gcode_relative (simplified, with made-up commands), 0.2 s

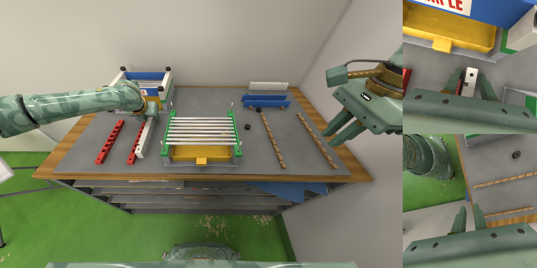R 373 -299 218, 0 0 -100, 100 -1 0, 17. L 633 224 40, 50 -1 -87, -1 -100 0, 42. Base. Head 0 50. Camera 182 0 457, 64 0 -77, 0 -100 0

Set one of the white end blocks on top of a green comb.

T2 G91 G1 X0.0 Y0.0 Z0.0 A0.0 B0.0 C0.0 S11.8
